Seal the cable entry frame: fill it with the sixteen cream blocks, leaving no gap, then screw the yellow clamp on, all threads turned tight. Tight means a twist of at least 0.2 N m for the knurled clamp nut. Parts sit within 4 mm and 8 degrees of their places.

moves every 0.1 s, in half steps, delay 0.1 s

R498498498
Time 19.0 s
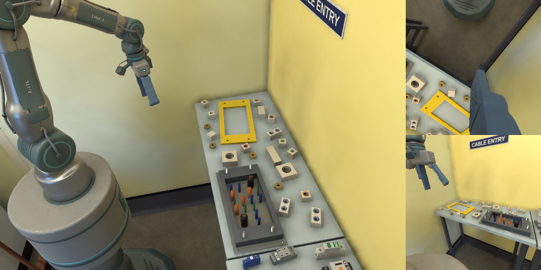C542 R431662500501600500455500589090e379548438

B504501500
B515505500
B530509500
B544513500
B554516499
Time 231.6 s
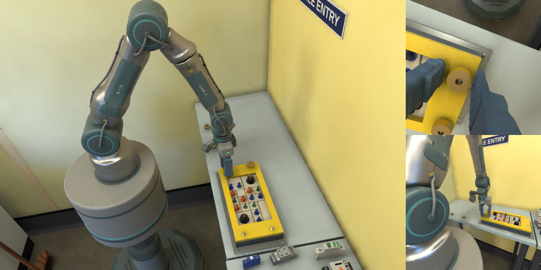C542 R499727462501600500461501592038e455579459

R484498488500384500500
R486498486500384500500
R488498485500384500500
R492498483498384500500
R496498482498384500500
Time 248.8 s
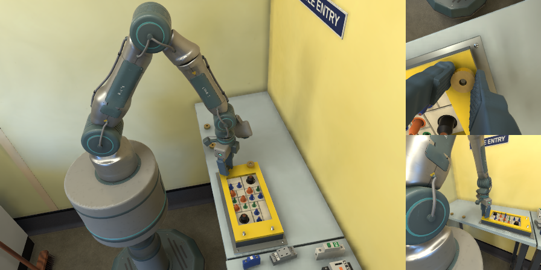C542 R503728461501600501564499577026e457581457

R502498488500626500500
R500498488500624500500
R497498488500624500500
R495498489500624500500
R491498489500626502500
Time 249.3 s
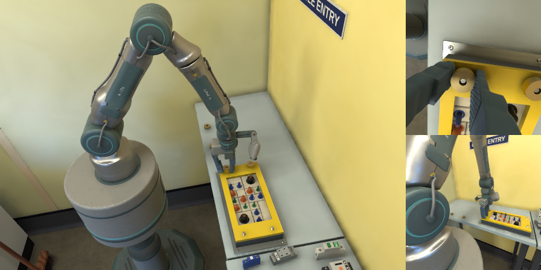C542 R504728457501600500597499477026e458581455

R489498491500622502500
R489498493500606502500
R489498495500584502500
R492496499500560502500
R494496499500538500500
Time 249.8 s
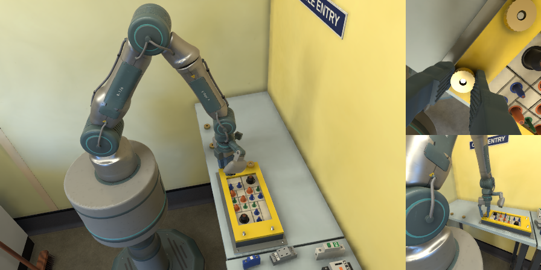C542 R502729455501600500541499409026e457580454

R496496501500518500500
hold
hold
R498496500500500502512
hold
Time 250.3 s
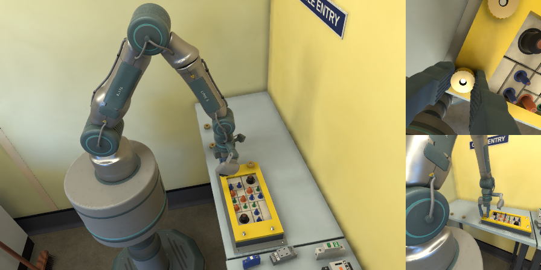C542 R501729455501600500530499404026e457580454

hold
hold
R498498500500498500500
R500498498500484500500
R503498496500462500500
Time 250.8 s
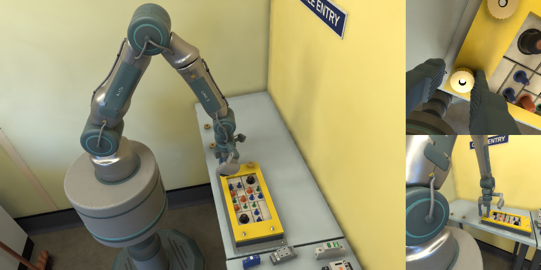C542 R502728455500600500533500406038e457580454

R510498501500426500500
R513498508500396500500
R510498515500378500500
R506496517502374498500
R503496520502374498500
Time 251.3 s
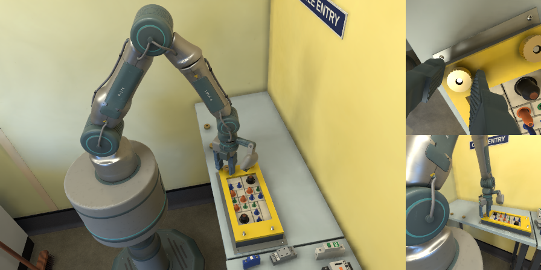C542 R504729456500600500590500456038e458581455

R501496520500376498500
R496498519500374500500
R490498519500374500500
R486498516500374500500
R484496514500376500500
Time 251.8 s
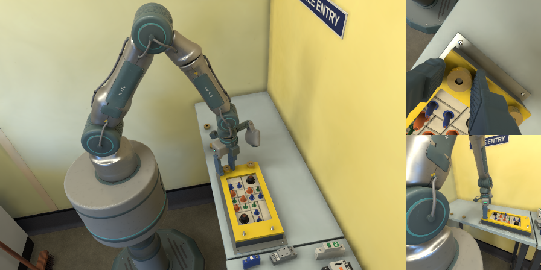C542 R504728461501600500572500570038e458581458

R481496510502376500500
R479498507502374500500
R478498501500374500500
R478498499500374500500
R479498495500376500500
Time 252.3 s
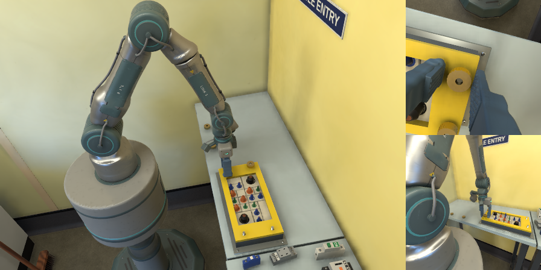C542 R499728463501600500469500595038e456579459

R483498490500376500500
R484498486500374500500
R488498483500374500500
R492496481500374500500
R495498480498376500500
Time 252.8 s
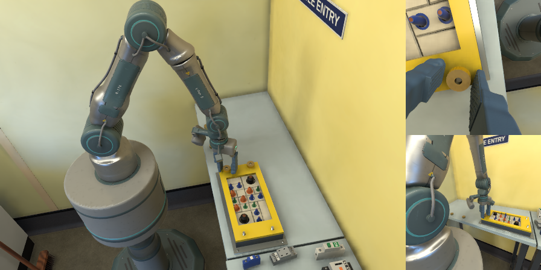C542 R496728459501600501401501514038e454578456

R500498482498374500500
R504498483498374500500
R508498485500374500500
R511498489500384500500
R510498497500424500500
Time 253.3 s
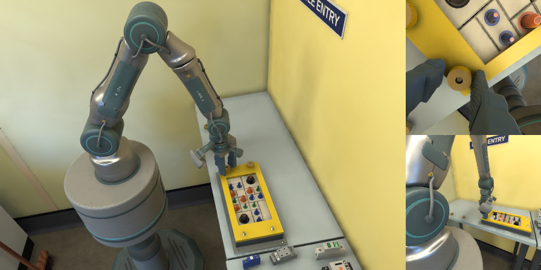C542 R498728455500600501442501419038e455579454

R504498503500470500462
R501498506
R499498504500500498500
hold
R498496500500506498500
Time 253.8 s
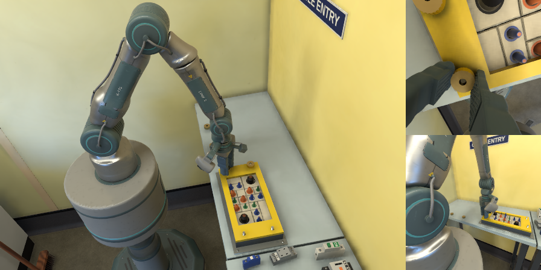C542 R499729455500600500454500411026e456579454

R494496503500528500500
R493496505500556500500
R491496507500588500500
R489496511500612500500
R492496513500622500500
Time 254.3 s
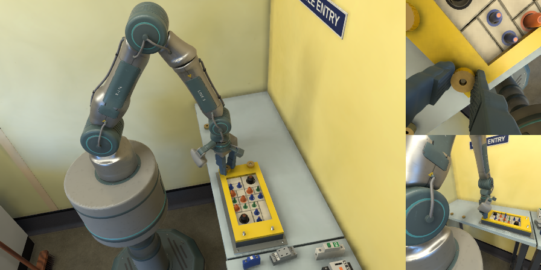C542 R498729457501600500413501451026e455579455

R494496513500624500500
R498496514500624500500
R500496514500626500500
R503496512500626500500
R505496509500624500500
